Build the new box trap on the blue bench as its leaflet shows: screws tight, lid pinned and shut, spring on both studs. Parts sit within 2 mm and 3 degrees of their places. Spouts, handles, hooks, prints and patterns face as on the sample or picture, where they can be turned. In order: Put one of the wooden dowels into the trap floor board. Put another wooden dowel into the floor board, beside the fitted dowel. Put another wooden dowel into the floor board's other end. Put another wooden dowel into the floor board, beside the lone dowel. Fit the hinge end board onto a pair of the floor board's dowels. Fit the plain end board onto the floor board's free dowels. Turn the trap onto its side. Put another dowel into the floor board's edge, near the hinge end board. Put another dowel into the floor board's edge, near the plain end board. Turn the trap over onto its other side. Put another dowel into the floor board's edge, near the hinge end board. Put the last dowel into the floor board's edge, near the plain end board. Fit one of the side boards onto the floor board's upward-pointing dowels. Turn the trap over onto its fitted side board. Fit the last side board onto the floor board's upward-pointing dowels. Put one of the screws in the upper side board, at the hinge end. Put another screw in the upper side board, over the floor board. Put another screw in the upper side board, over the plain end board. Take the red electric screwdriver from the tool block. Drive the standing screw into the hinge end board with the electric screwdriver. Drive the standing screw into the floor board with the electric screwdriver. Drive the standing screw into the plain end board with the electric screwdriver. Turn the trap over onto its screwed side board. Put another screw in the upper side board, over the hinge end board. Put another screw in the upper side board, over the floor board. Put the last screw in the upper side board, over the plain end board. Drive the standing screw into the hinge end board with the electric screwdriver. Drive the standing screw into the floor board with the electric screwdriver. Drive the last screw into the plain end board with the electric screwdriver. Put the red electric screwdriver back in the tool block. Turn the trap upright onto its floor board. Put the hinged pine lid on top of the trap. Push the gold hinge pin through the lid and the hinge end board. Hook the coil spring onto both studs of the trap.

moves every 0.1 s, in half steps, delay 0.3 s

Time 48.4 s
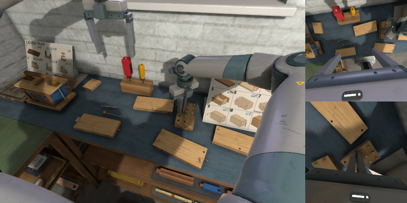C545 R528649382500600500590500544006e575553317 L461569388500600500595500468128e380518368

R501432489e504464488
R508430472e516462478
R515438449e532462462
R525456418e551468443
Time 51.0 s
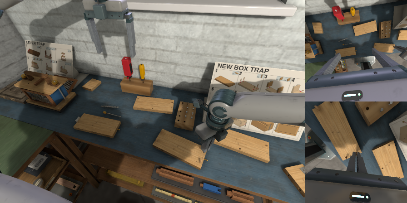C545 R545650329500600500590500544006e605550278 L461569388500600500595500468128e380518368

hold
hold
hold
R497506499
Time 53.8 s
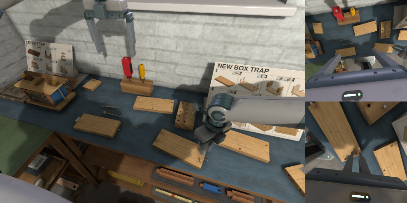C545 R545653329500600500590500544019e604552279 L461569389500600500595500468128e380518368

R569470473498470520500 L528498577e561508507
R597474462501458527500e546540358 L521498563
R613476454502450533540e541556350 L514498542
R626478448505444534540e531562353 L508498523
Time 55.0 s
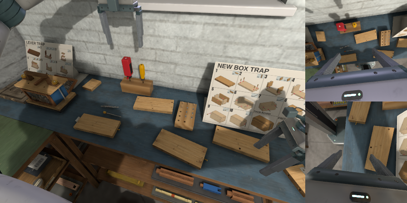C545 R592641311457590493534523591114e615564233 L467569407500600500595500468128e393521370

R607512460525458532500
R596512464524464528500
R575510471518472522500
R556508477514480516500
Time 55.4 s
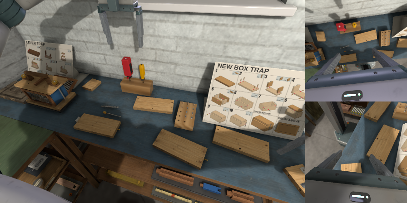C545 R612643304441580491505515599114e615567235 L467569407500600500595500468128e392521370

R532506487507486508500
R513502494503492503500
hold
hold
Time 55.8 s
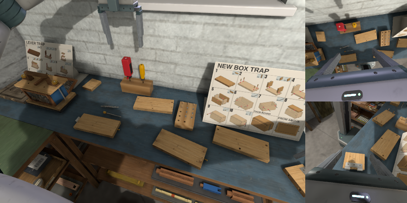C545 R627645298430571490486501599114e614572248 L467569407500600500595500468128e392521370

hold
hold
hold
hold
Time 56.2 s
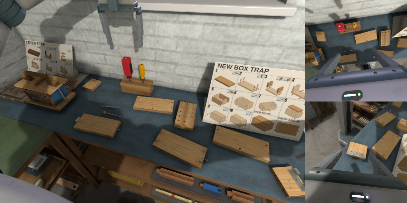C545 R628645298430570488484500599114e613574252 L467569407500600500595500468128e392521370

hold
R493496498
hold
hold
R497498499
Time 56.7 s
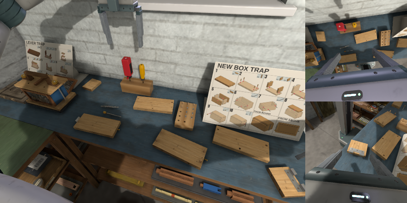C545 R628645298430571488483500599114e613574252 L467569407500600500595500468128e393521370

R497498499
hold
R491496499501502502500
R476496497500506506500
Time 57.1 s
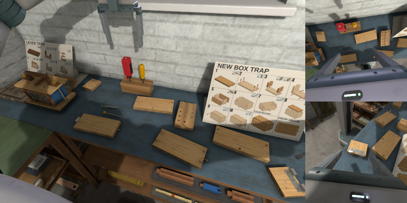C545 R628645298430571488483500599114e613574251 L467569407500600500595500468128e393521370

R454496496499510511500
R427496497500516519500
R414494495499520523500
R418494495499520523500
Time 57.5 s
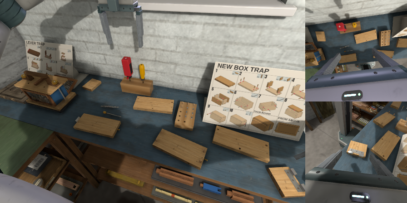C545 R626645298429569489485500599114e613574251 L467569407500600500595500468128e393521370

R440494497497516518500
R466494499
R485496499
Re499496509
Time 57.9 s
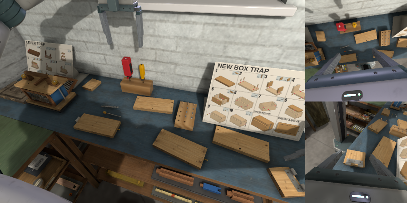C545 R614645297420560497495499600114e614575240 L467569407500600500595500468128e393521370

hold
hold
hold
R496506499
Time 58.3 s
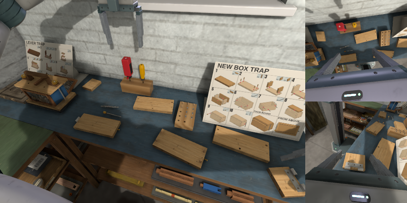C545 R611645297418558498498500600114e614575237 L467569407500600500595500468128e393521370

R496518499501500502500
R496532499
R497542499
R497544499
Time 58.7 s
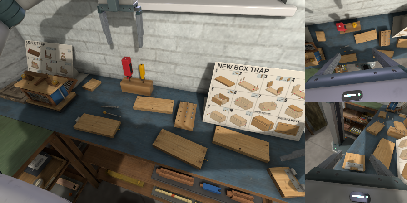C545 R611645297418558498498500600114e614574238 L467569407500600500595500468128e392520370

R497542499
R497534499
R497528499
R497516499
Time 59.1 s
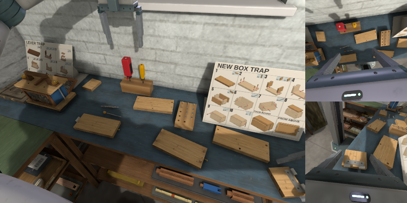C545 R611652298418557499498500600114e614577241 L467569407500600500595500468128e392520370

hold
hold
R497496499502502499460
R497496499502502499460
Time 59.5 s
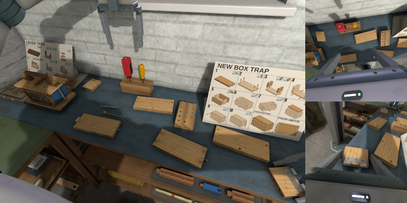C545 R611657298418557499498500600114e613580243 L467569407500600500595500468128e392520370

R497496499500500500460
R497498499500500500490
R497498499500500500490
R497496499500500500490
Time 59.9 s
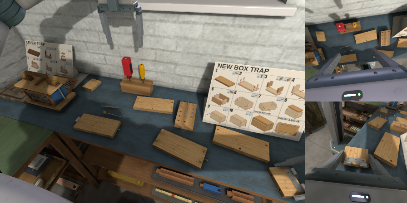C545 R611657298418557500499499600098e614580242 L467569407500600500595500468128e392520370

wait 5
R497482499
R496466499
R494444500499500498500
R487434500499500496500e504462475
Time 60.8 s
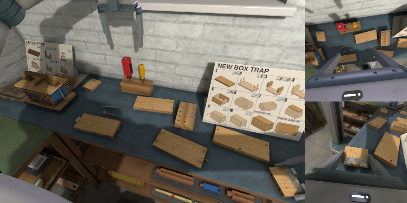C545 R611657298418557499499500600098e613580243 L467569407500600500595500468128e392520370

R470440510494500489500
R446456520490502482500
R415470535484502472500
R391476545479504463500
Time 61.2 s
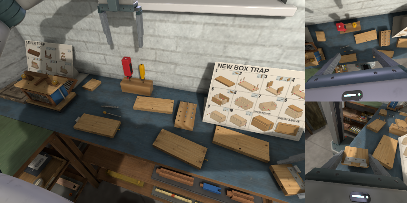C545 R611650298418558499499500600098e614577239 L467569407500600500595500468128e392520370

R373476555477506455500
R363474558477508451500
R358472562479510448500e499466555 Le506502500
R356470562478510446500e497462592
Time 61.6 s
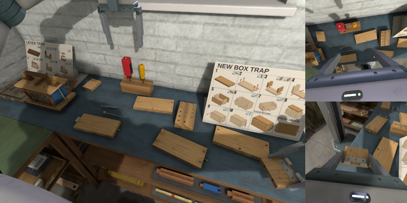C545 R599645303427569494500509600098e615570233 L467569407500600500595500468128e392520370

R358470562480512446500e490452621
R358470562482512445500
R358474562484512446500
R358476562486514446500
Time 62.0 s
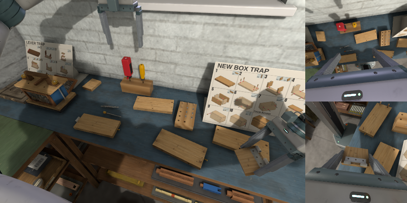C545 R576641313451586486509521597098e615565239 L467569407500600500595500468128e392520370

R360482561488514445500e415440714
R362486561490514444500e391446717
R366490559492514446500e368458712
R366494559493512447500e344468703
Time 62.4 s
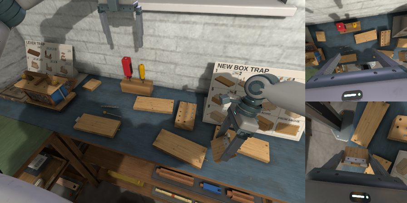C545 R553637324479596479523525594098e610556266 L467569407500600500595500468128e393520370

R368498559496512449500e326470686
R370504558498512448500
R373508557500512449500
R377514556503510451500
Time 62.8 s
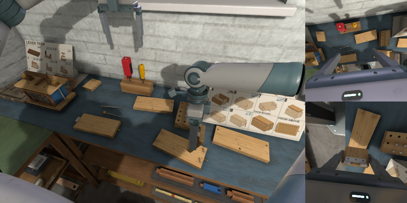C545 R530635334509596474538521590098e590548301 L467569407500600500595500468128e393520370

R393514546503508457500
R418514533504504467500
R450508521503502478500
R478504509
